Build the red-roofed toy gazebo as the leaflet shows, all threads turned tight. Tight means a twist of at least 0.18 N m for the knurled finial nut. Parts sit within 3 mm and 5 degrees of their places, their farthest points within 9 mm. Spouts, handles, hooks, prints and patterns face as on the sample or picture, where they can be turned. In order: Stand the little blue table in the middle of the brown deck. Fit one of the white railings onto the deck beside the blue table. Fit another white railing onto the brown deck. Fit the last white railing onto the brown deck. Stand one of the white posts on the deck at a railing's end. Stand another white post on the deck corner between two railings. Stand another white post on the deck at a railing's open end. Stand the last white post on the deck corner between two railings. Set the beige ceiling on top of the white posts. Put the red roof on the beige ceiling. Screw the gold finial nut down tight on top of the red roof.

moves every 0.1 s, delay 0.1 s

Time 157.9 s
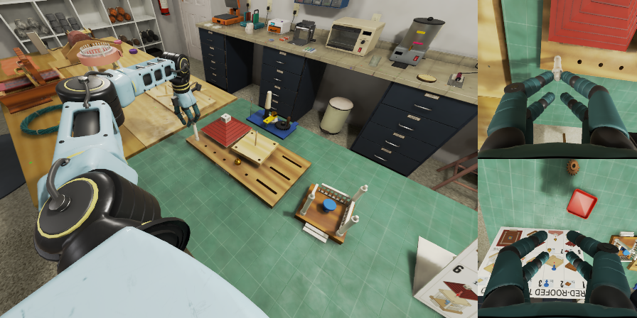C548 R620565225500600500416500555026t519478631i519521631m481522631r481479631e601537155 L444610403500600500581500442008t519512631i519488631m481489631r481512631e422548330

Lt500499500i500501500m500506500r500495500
Lr500495500
Lt500496498i500505498m500502499r500499499
Lt500491496i500512495m500509495r500492496
Lt500486494i500518492m500515491r500486492
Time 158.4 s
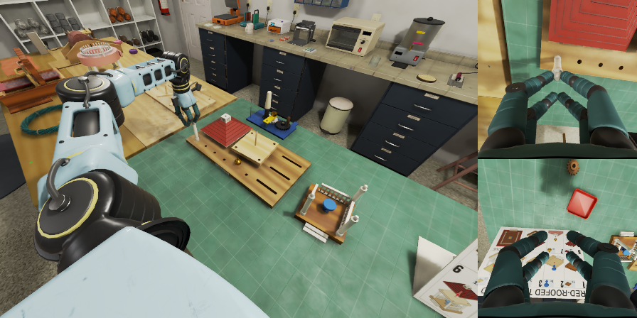C548 R620565225500600500416500555026t519478631i519521631m481522631r481479631e601537156 L444610403500600500581500442007t519511632i519488632m481494632r481508632e422548330

Lt500485493i500522489m500519489r500482490
Li500522489
Lm500517490
hold
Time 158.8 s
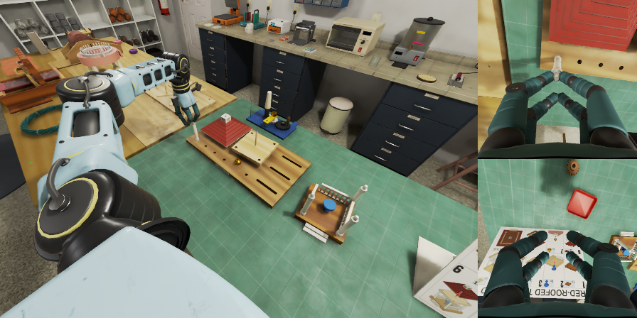C548 R620565225500600500416500555026t519478631i519521631m481522631r481479631e601537155 L444610403500600500581500442004t519509631i519488632m481496630r481507630e422548330

hold
L499490499
L500480498
L502469497
L507465494
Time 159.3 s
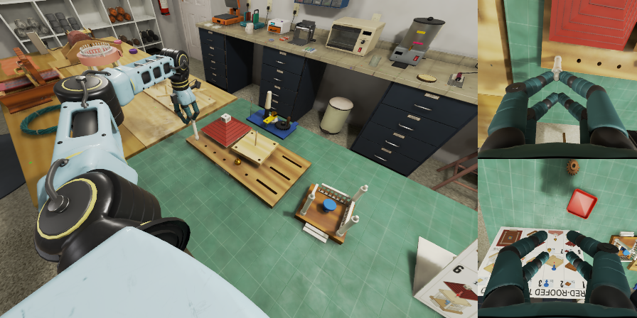C548 R620565225500600500416500555026t519478631i519521631m481522631r481479631e601537155 L444606403500600500582500442004t519509631i519488632m481496630r481507630e421547330

L521468487
L536475479
L549484472
L555490468
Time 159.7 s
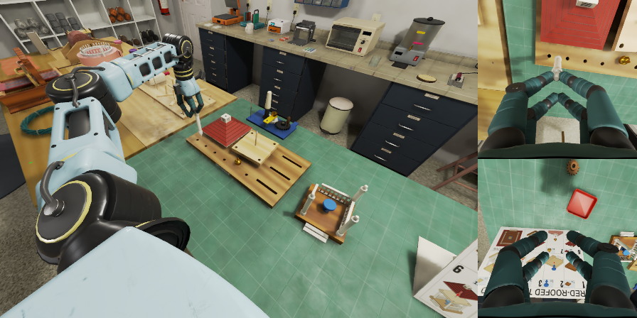C548 R620565225500600500416500555026t519478631i519521631m481522631r481479631e601537155 L453596399500600500581500442004t519509631i519488632m481496630r481507630e420546329

L557494466e506495503
L557496466e510492505
L557496466
L557496466
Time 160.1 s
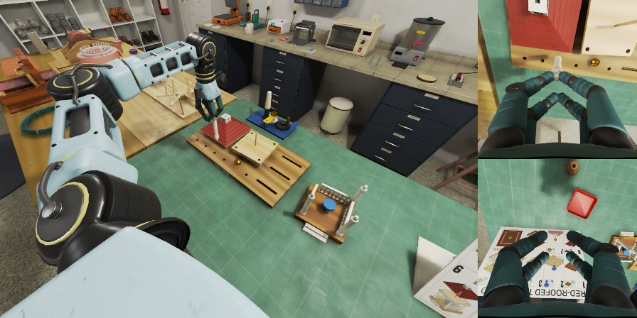C548 R620565225500600500416500555026t519478631i519521631m481522631r481479631e601537155 L472594388500600501581501442004t519509631i519488632m481496630r481507630e421544330

L557496466
L557496466
L558496466
L557496466
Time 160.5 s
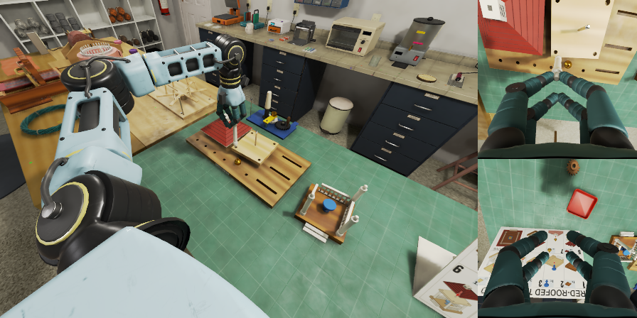C548 R620565225500600500416500555026t519478631i519521631m481522631r481479631e601537155 L492593377500600501581501442004t519509631i519488632m481496630r481507630e428542333

L557496466e536487510
L557496466
L557496467
L556496467
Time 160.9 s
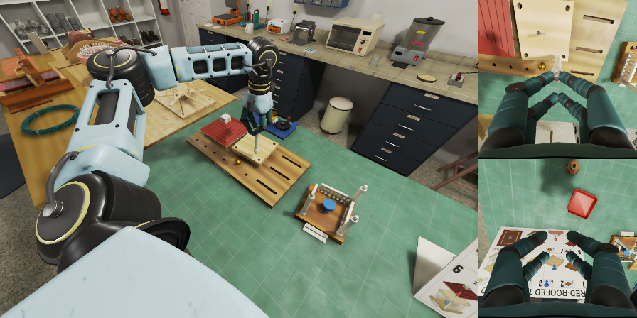C548 R619565225500600500416500555026t519478631i519521631m481522631r481479631e600537155 L512592366500600500581501442004t519509631i519488632m481496630r481507630e439538336

L556496467
L556496467
L556496467e551491497
L557496467t500487495i500523489e552491493
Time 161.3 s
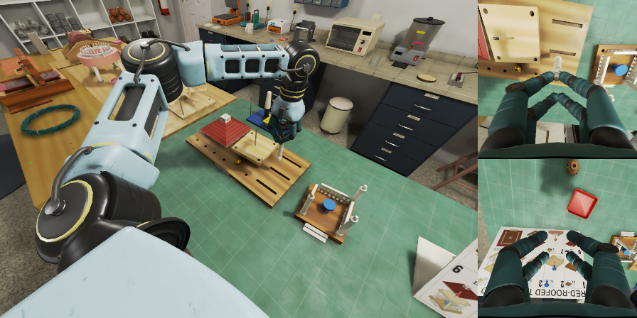C548 R619565225500600500416500555026t519478631i519521631m481522631r481479631e600537155 L531591355499600500581501442004t519509631i519488632m481496630r481507630e454535338

L556496467
L556498467
L552506469
L545516473
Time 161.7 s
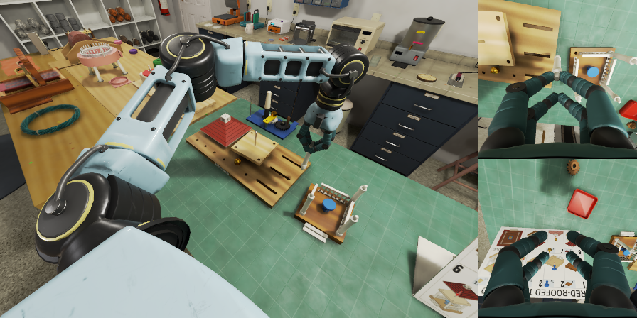C548 R619565225500600500416500555026t519478631i519521631m481522631r481479631e600537156 L551589344499600500582501442004t519509631i519489632m481496630r481507630e473532335

L529527482
L514533492
L503532498
L498525501
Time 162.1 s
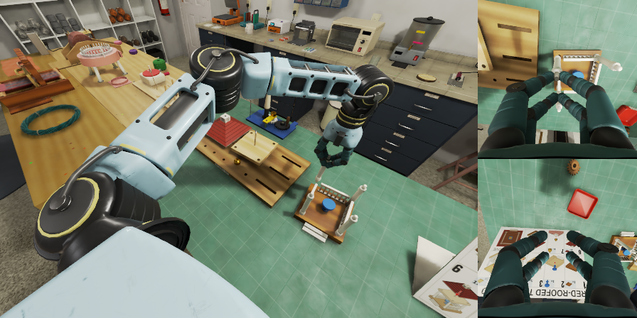C548 R619565225500600500416500555026t519478631i519521631m481522631r481479631e600537156 L561599338499600500581500442004t519509631i519489632m481496630r481507630e484536332

L497515501
hold
hold
hold
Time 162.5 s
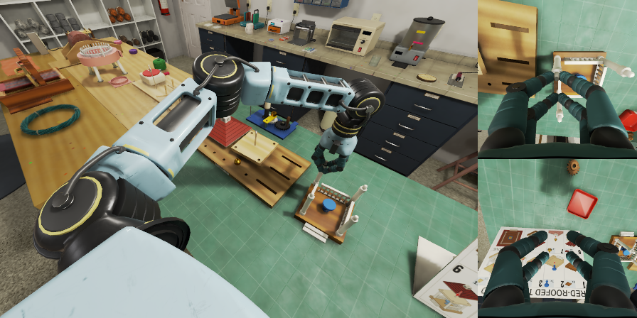C548 R619565225500600500416500555026t519478631i519521631m481522631r481479631e600537155 L561604338500600500581500442004t519509631i519489632m481496630r481507630e485539332

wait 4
L498499500
L497500501
hold
hold
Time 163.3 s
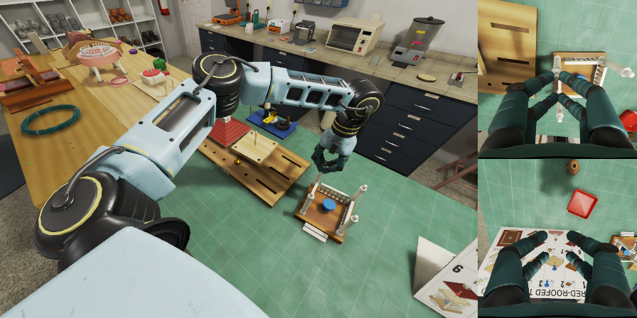C548 R619565225500600500416500555026t519478631i519521631m481522631r481479631e600537155 L561604339500600500581500442004t519509631i519489632m481496630r481507630e485539332

hold
L499499499
hold
L499500498
L500502495
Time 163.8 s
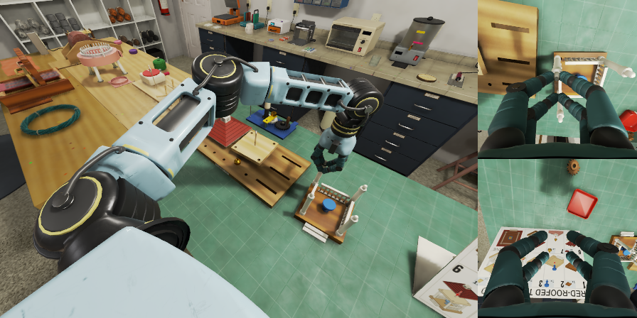C548 R619565225500600500416500555026t519478631i519521631m481522631r481479631e600537155 L561604339500600500581500442004t519509631i519489632m481496630r481507630e485539332

L501504493
L501506493500500501500
L500506495
L499506497
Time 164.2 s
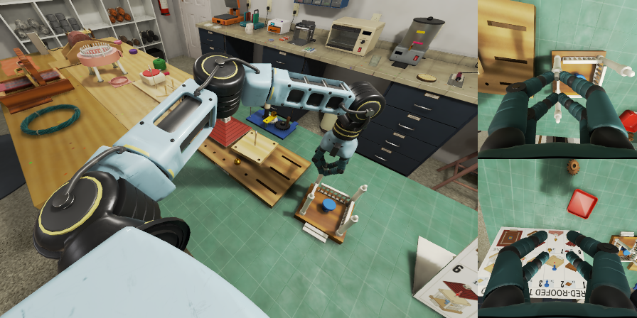C548 R619565225500600500416500555026t519478631i519521631m481522631r481479631e600537155 L562605337500600500582500442004t519509631i519489632m481496630r481507630e486539332

L498504499
L498503499
L498502500
hold
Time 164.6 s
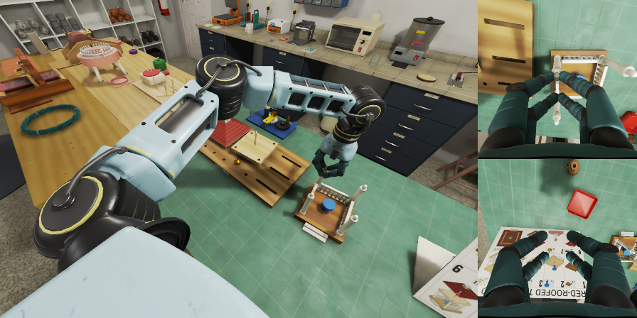C548 R619565225500600500416500555026t519478631i519521631m481522631r481479631e600537156 L562607336499600500582501442004t519509631i519489632m481496630r481507630e486540332

hold
hold
L499504500
L498506500
L498507501
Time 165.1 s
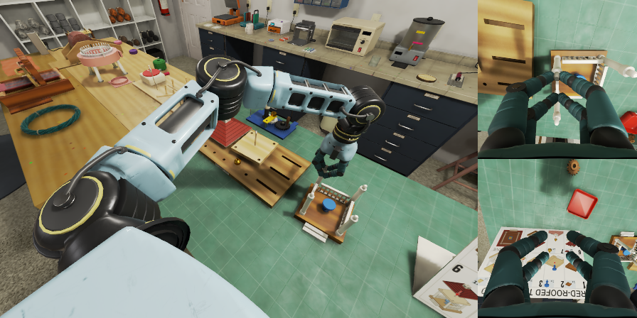C548 R619565225500600500416500555026t519478631i519521631m481522631r481479631e600537156 L562607336499600500582501442004t519509631i519489632m481496630r481507630e486540332

L498508501499500501500
L498510501
L499511501
L499512501
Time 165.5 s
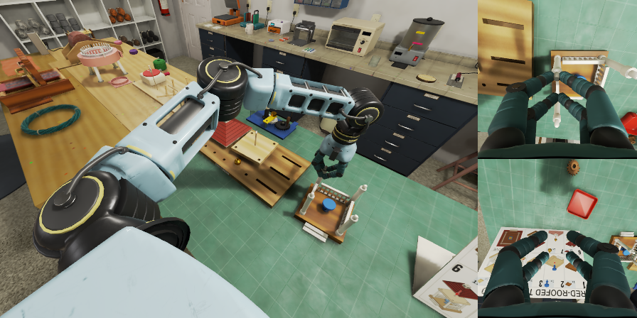C548 R619565225500600500416500555026t519478631i519521631m481522631r481479631e600537156 L562608337499600500582501442004t519509631i519489632m481496630r481507630e487541332

L498512501498500501500
L498512500
L497513500t500486493i500522489
L498515501
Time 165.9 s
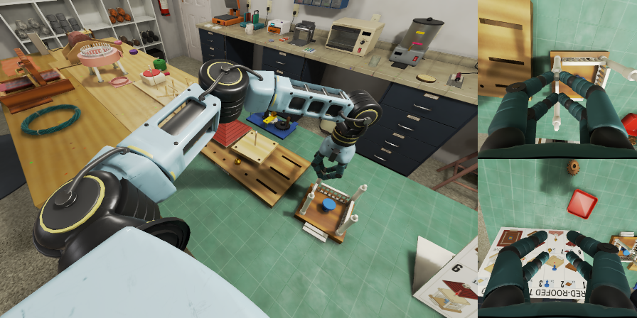C548 R620565225500600500416500555026t519478631i519521631m481522631r481479631e600537156 L562610337499600500582501442004t519509631i519489632m481496630r481507630e487542332

L498517502498500502500
hold
hold
hold
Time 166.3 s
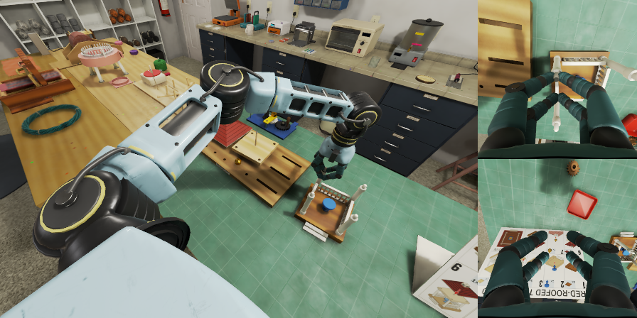C548 R620565225500600500416500555026t519478631i519521631m481522631r481479631e601537157 L563610338499600500582501442002t519508630i519490630m481496630r481507630e488542333

L497511501498500501500
L497506500499500501500
L498502500
L498499500499500501500t500490496i500516493m500513493r500487493
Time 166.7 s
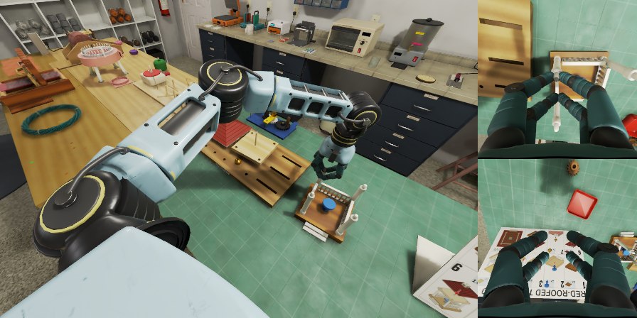C548 R620565225500600500416500555026t519478631i519521631m481522631r481479631e601537157 L562610337500600501582501442003t519508630i519489631m481496630r481507630e487542333

L498499500499500500500t500496499i500506498m500505498r500495498
L497499499t500501500i500499500m500499500r500501500
Lt500503500i500497500m500497500r500503500
Lt500505500i500496500m500495500r500505500
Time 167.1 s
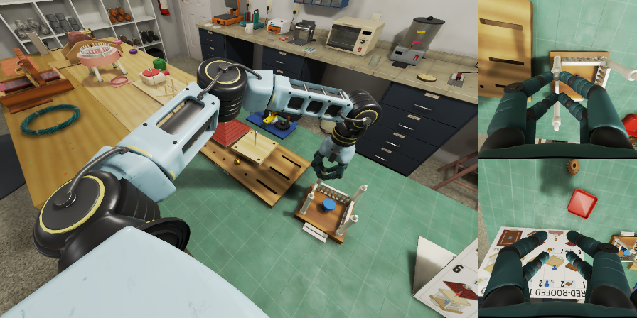C548 R619565225500600500416500555026t519478631i519521631m481522631r481479631e600537156 L562609336500600500581501442007t519510631i519487631m481494631r481508631e486541332

Lt500512500i500489499m500486500r500511500
Lt500510500i500491499r500511500
Lt499506500i500496500m500489500
Lr500505500
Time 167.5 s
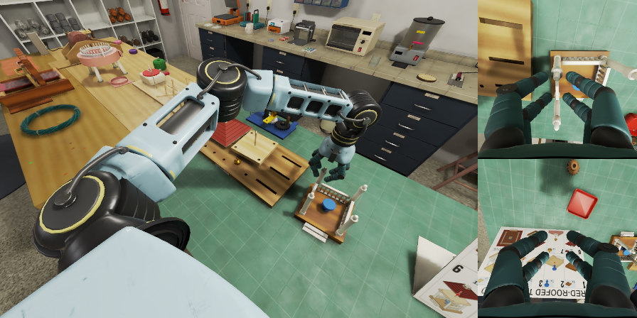C548 R619565225500600500416500555026t519478631i519521631m481522631r481479631e600537156 L562609336499600500582500442026t519521631i519478631m481483631r481518631e486541332

hold
L498498500i500500501m500500501
L498490500t500497499i500505499m500506499r500495499
L497481502t500498500i500502500m500501500r500498500
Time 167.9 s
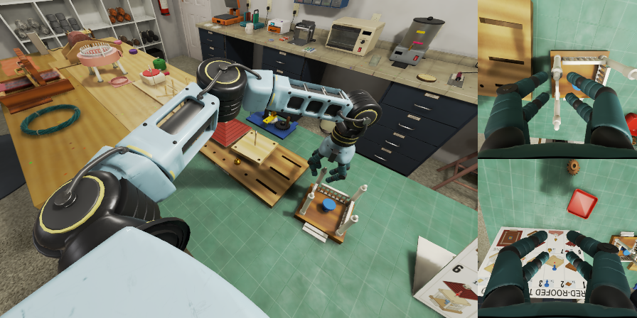C548 R619565225500600500416500555026t519478631i519521631m481522631r481479631e600537155 L562609336499600500582500442026t518521631i519479631m481480631r481521631e486541332

L488477510t500496499i500508498m500506498r500494499e489488503
L476479521t500502501i500500501m500499500r500501501e479488507
L463485533500501500500t500501501r500501501
L455491540i500497501m500497501
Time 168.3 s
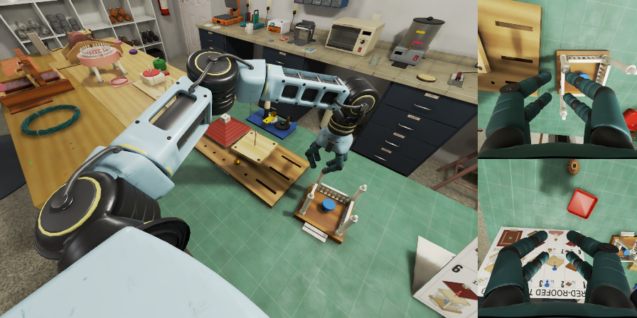C548 R619565225500600500416500555026t519478631i519521631m481522631r481479631e600537156 L557602341500600500581500442019t518519631i519483631m481483630r481517630e482538333

L451495544
L450496545500501500500
L450496545
L450496545
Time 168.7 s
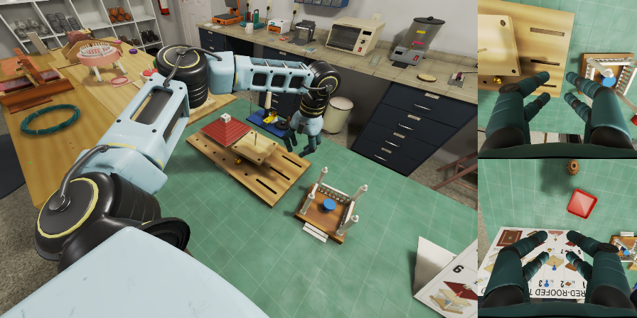C548 R619565225500600500416500555026t519478631i519521631m481522631r481479631e600537155 L541600355500600500581500441022t518520631i519481631m481481631r481519631e468537337

L450497544500501501500
L450497544e471501501
L451496544500501500500
L454497542
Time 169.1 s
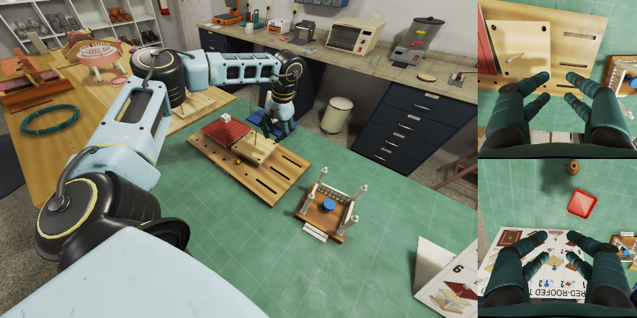C548 R619565225500600500416500555026t519478631i519521631m481522631r481479631e600537155 L524599371500600500580500440022t518520631i519481631m481481631r481519631e456539338

L459501536501501500500
L466506529
L478511519
L489514509
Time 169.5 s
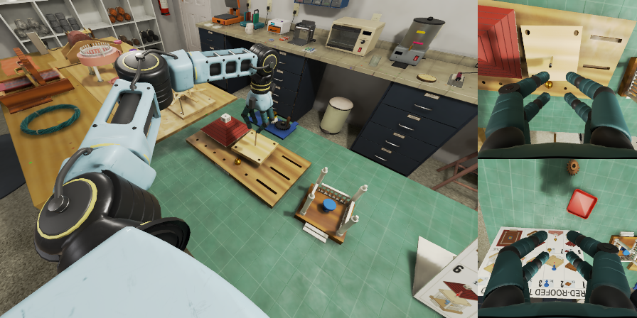C548 R619565225500600500416500555026t519478631i519521631m481522631r481479631e600537155 L511600383501600500579500439022t518520631i519481631m481481631r481519631e449540338

L496511503
hold
L499501499500500500500
hold
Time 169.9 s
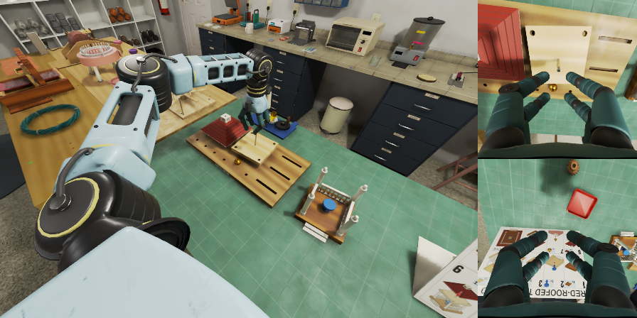C548 R619565225500600500416500555026t519478631i519521631m481522631r481479631e600537155 L509603385500600500579500439022t518520631i519481631m481481631r481519631e448541338

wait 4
L500500498
hold
hold
hold
L500510499
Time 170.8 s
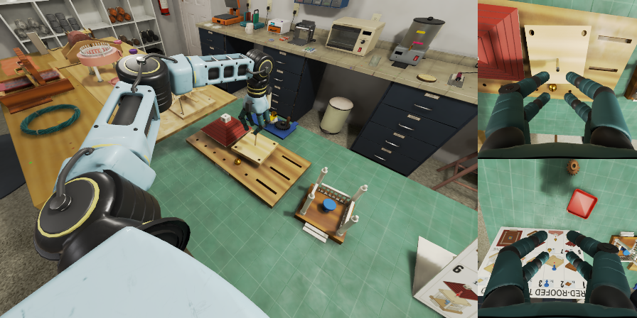C548 R619565225500600500416500555026t519478631i519521631m481522631r481479631e600537155 L509603384500600500579500439022t518520631i519481631m481481631r481519631e448542338

L499523500
L499536500
L499543500
L499542499
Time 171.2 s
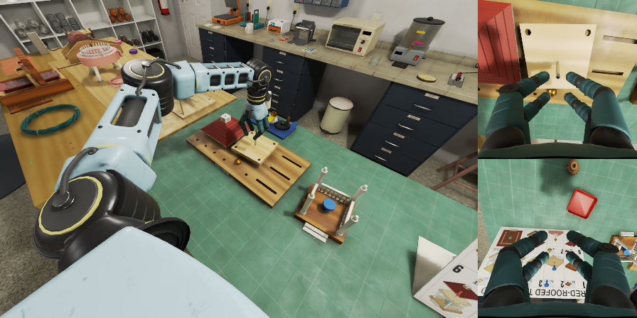C548 R619565225500600500416500555026t519478631i519521631m481522631r481479631e600537155 L509612385500600500579500439022t518520631i519481631m481481631r481519631e449544339

L499536499
L499527499
L499519499
L499511499
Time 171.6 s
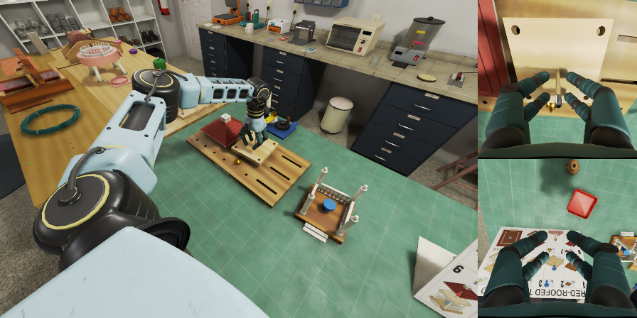C548 R619565225500600500416500555026t519478631i519521631m481522631r481479631e600537155 L509624385500600500579500439022t518520631i519481631m481481631r481519631e450549339

hold
hold
Lt500495500i500506500m500505500r500495500
hold
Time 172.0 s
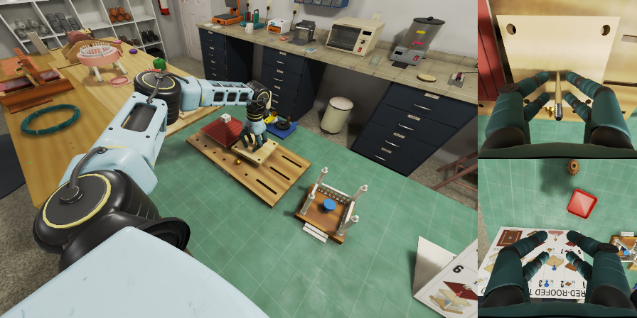C548 R619565225500600500416500555026t519478631i519521631m481522631r481479631e600537155 L509626385500600500579500439022t518519631i519481631m481481631r481519631e451550339

Lt500494500i500506500r500495500
Lt500494500i500506500m500505500r500495500
Lt500494500i500506500m500505500r500495500
Lt500494500i500506500m500505500r500495500
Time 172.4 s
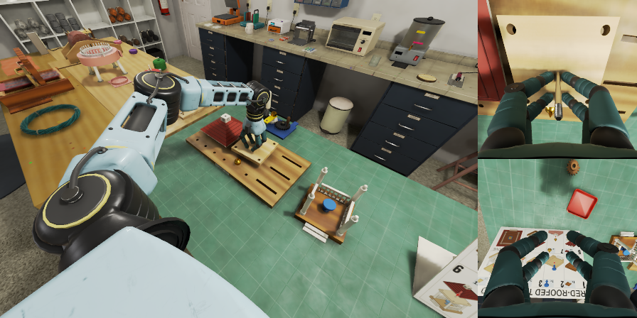C548 R619565225500600500416500555026t519478631i519521631m481522631r481479631e600537155 L509626385500600500579500439008t518512631i519488631m481487631r481513631e451550339

Lt500494500i500506500m500505500r500495500
Lt500500499i500501499m500505500r500495500
Lm500505500r500495500
Lt500496498i500505498m500501499r500499499
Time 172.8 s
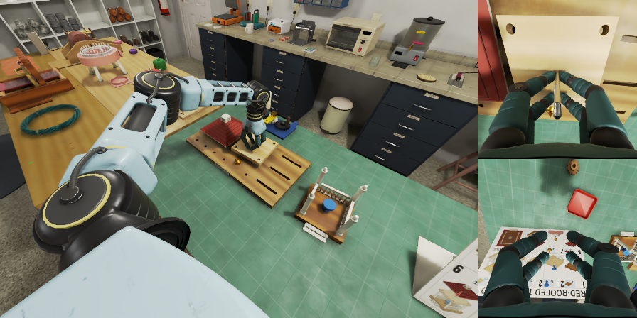C548 R619565225500600500416500555026t519478631i519521631m481522631r481479631e600537155 L509626385500600500579500439003t518510632i519490632m481492631r481507631e451550339

Lt500492498i500510497m500505497r500495497
Lt500489497i500514495m500509495r500490495
Li500514494
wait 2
L499496499
L499492499e502495500
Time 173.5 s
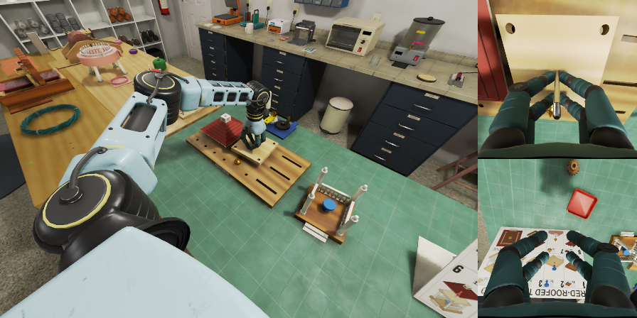C548 R619565225500600500416500555026t519478631i519521631m481522631r481479631e600537155 L509626385500600500579500439001t518508632i519491632m481494630r481505630e451550339

L499490499e501493500
L499490499
L500492499
L499495499
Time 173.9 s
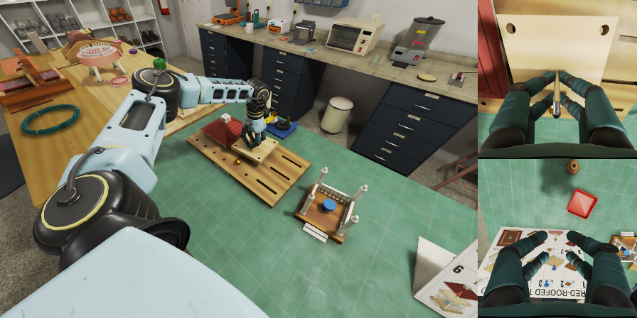C548 R619565225500600500416500555026t519478631i519521631m481522631r481479631e600537155 L509624384500600500579500439001t518508632i519491632m481494630r481505630e450548339

hold
hold
hold
L500488499
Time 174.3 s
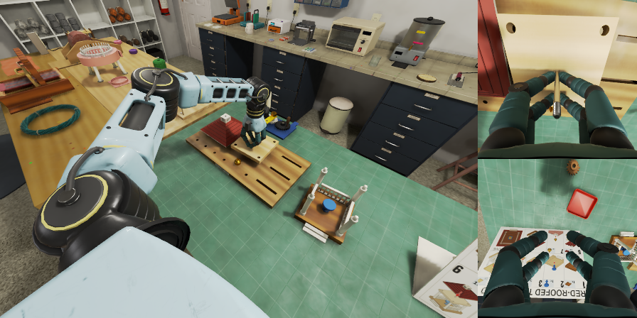C548 R619565225500600500416500555026t519478631i519521631m481522631r481479631e600537155 L509623385500600500579500439001t518508632i519491632m481494630r481505630e450548339

L501476497
L505461492
L511453484
L521453473
